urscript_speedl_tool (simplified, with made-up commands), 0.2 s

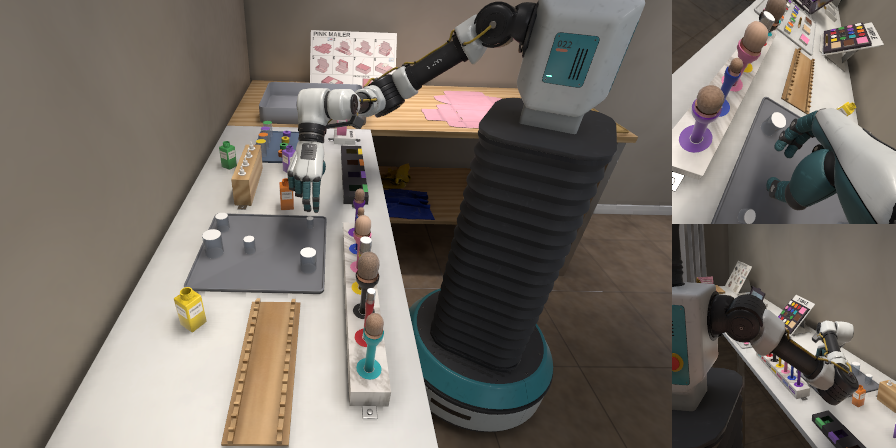R -35 504 816, 1 100 0, -13 0 -99, 32, tips 15 23 124, 24 70 126, 6 70 126, -10 40 66, -22 39 60. Base. Camera 620, 2 57 82, 100 -3 0

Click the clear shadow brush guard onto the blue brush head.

speedl(in_tool([-0.061, -0.154, 0.126, 0.00, -0.05, -0.39]), a=5)
rq_move(169)
set_thumb([0.000, 0.000, 0.000])
set_index([0.000, 0.000, 0.000])
set_middle([0.000, 0.000, 0.000])
set_ring([0.000, 0.000, 0.000])
set_little([0.000, 0.000, 0.000])
set_base([0.000, 0.000, 0.00])
